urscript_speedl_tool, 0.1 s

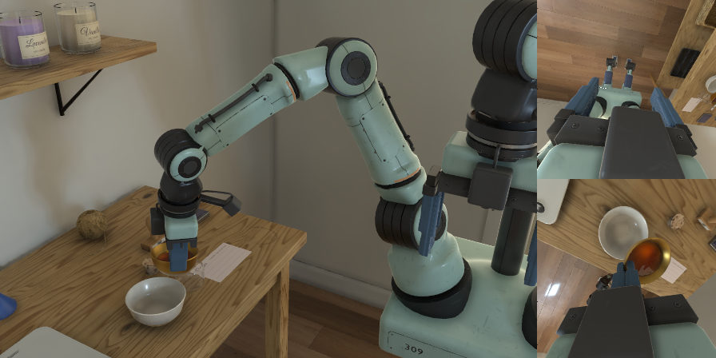R -160 547 768, -12 98 14, -25 -17 95, 5. L 219 316 457, 0 100 0, -87 0 49, 94. Camera 1470, 0 45 89, 100 0 0

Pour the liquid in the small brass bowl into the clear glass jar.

speedl(in_tool([-0.037, 0.060, -0.008, 0.33, 0.19, 0.06]), a=5) # right
rq_move(255) # right
speedl(in_tool([0.000, 0.000, 0.000, 0.00, 0.00, 0.00]), a=5) # left
rq_move(0) # left
